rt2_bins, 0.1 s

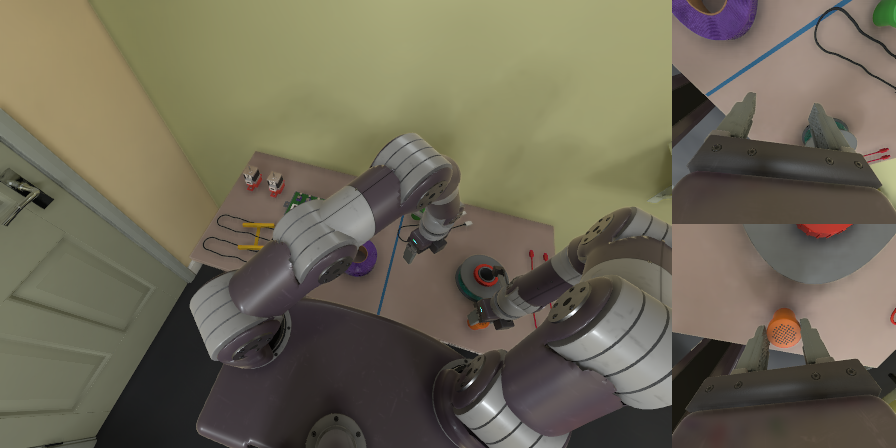R 306 -309 57, -1 1 -100, 39 -92 -1, 45. L 419 -100 130, -1 0 -100, 75 -66 0, 75. Base. Camera 7 18 895, 48 15 -86, 30 -95 0

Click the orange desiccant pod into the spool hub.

0 128 128 132 128 128 128 167 128 128 128 128 128 128 51 128 128 128
